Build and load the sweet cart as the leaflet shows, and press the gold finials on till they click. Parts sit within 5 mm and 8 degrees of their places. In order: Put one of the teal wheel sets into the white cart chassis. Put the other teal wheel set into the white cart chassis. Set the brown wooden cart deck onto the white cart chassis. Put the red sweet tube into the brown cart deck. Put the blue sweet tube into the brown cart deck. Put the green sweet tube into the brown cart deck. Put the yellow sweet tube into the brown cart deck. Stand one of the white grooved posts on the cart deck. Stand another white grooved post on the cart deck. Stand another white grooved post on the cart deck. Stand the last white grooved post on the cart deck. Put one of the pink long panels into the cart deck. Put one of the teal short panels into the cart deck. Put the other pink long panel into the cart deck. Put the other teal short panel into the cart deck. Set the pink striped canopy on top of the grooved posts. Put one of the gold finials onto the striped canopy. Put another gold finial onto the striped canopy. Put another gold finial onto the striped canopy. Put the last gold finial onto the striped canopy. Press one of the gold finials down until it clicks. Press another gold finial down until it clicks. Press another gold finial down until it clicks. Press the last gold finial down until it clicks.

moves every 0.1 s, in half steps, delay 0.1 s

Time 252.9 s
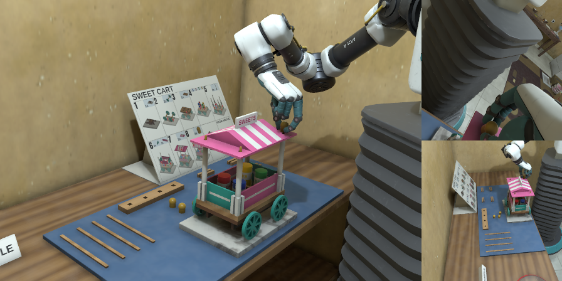C520 R548587519500600500576500435010t515535624i523560625m506561625r490543556l478542551e580565583

R501498496
hold
hold
Rt500504499i500498500m500498499
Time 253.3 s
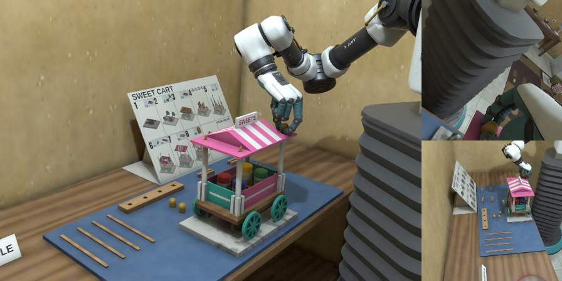C520 R548587519500600500576500435010t515535624i523560625m506561625r490543556l478542551e580566582

Rt500499500i500499500m500499500
Rt500498500i500502500m500502500
Rt500496500i500504500m500504500
Rt500493500i500507500m500507500r500499502l500499501
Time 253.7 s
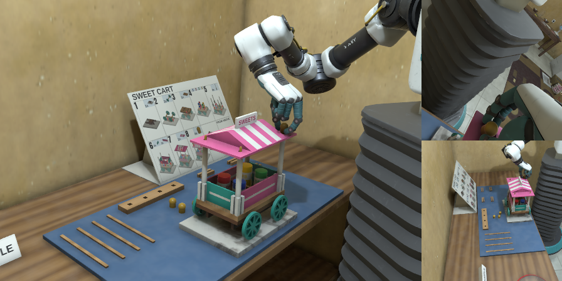C520 R548587519500600500576500435014t515533624i524561625m506562625r490543556l478542551e580566582

Ri500504500m500505500r500499504l501497503
Rm500502500l501498505
Rt500499500i500501500r500499506
R500488498l500500502
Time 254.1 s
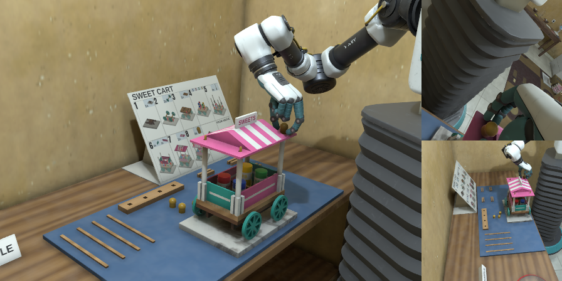C520 R548587519500600500576500435025t515526624i524566625m506567625r490541560l479539555e580566582

R500472498r500499505l500500502
R500452498t500495500i500505500m500505500r500500502
R500442498r500500502l501500502
R501450496
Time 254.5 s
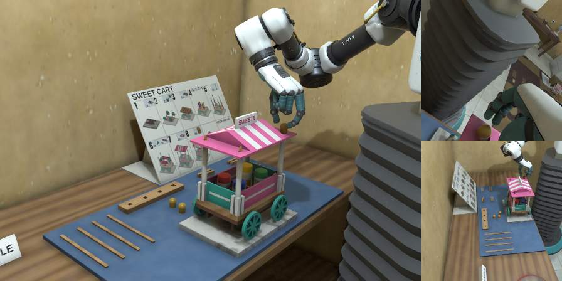C520 R548581519500600500576500436031t515524624i524570625m506570625r490540565l478539557e578562584

R501472496l500500502
hold
Rl500500501
hold
B500500501
B499500509
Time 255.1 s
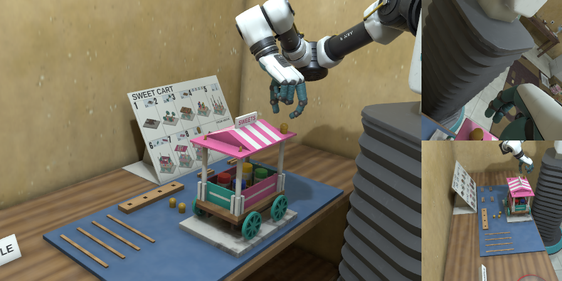C520 R548576519500600500576500435036t515521624i524572625m506572625r490540566l478539559e575557586

B497499525
B494498542
B492498556
B492498565
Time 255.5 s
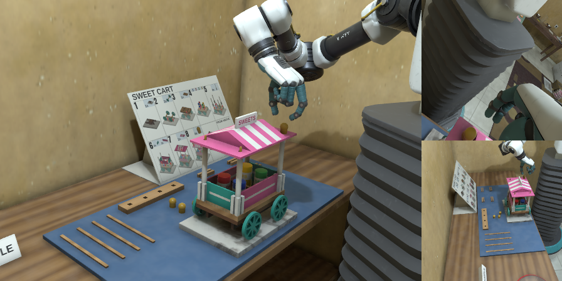C520 R547576514500600500580500441036t515521624i524572625m506572625r490540566l478539559e570557583

B492498569
B492498566
B492498558
B494498546
